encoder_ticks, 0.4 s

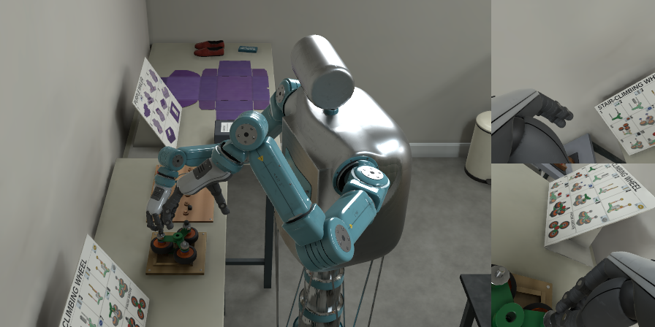R joints 20 28 -16 98 47 -72 -24, 474 -221 108, 1 0 -100, 74 68 0, 0, tips 15 40 125, 24 52 126, 6 51 125. L joints 105 50 -47 91 74 -113 32, 464 328 593, 0 0 -100, -100 0 0, 96, tips 15 12 123, 21 -106 124, 4 -106 125. Torso joints 456. Base. Camera 668 1327 1437, -24 -78 -58, -96 29 0
2272,2367,1865,3159,2585,1231,1771,0,15,40,125,24,52,126,6,51,125,3244,2614,1512,3085,2887,757,2414,96,15,12,123,21,-106,124,4,-106,125,456,0,0,2048

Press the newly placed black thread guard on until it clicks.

2268,2361,1859,3134,2583,1251,1756,0,19,73,108,19,34,117,4,37,116,3243,2611,1510,3079,2885,759,2411,96,15,12,123,21,-106,124,4,-106,125,456,0,0,2048
